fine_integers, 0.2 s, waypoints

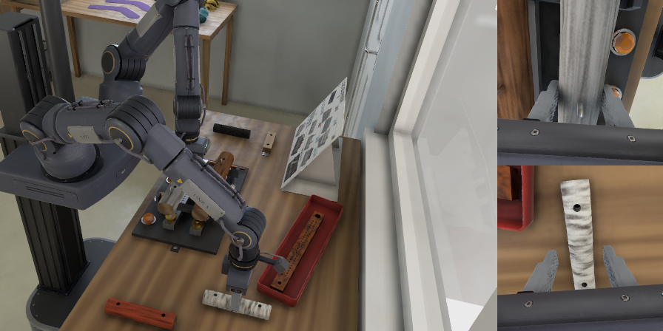R 599 -356 41, 0 0 -100, 0 -100 0, 56. L 344 5 92, 0 0 -100, -100 0 0, 50. Base. Camera 686 -1027 910, -12 80 -58, 97 21 9
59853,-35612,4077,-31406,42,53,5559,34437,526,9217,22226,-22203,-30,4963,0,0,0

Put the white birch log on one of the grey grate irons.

59897,-35664,1006,-31412,42,7,5558,34360,478,8289,22215,-22213,-30,3964,-8,4,-1
